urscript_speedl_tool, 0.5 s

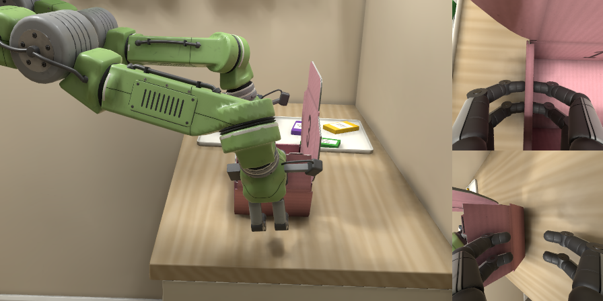R 91 425 939, 23 73 65, -2 67 -75, 48, tips 18 -32 131, 18 32 131, -18 32 131, -18 -32 130. L 102 459 1214, 38 92 -1, -2 0 -100, 5, tips 18 11 129, 18 -10 129, -18 -10 129, -18 11 129. Base. Camera 481, 1 34 94, 100 -3 0

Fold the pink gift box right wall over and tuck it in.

speedl(in_tool([-0.013, -0.087, 0.067, 0.27, 0.03, 0.05]), a=5) # right
rq_move(151) # right
set_thumb([0.000, -0.003, 0.003]) # right
set_index([0.000, 0.004, 0.004]) # right
set_middle([0.000, 0.001, 0.004]) # right
set_ring([0.000, -0.005, 0.006]) # right
speedl(in_tool([0.000, 0.000, 0.000, 0.00, 0.00, 0.00]), a=5) # left
rq_move(255) # left
set_thumb([0.000, 0.000, 0.000]) # left
set_index([0.000, 0.000, 0.000]) # left
set_middle([0.000, 0.000, 0.000]) # left
set_ring([0.000, 0.000, 0.000]) # left
set_base([0.000, 0.000, 0.000])
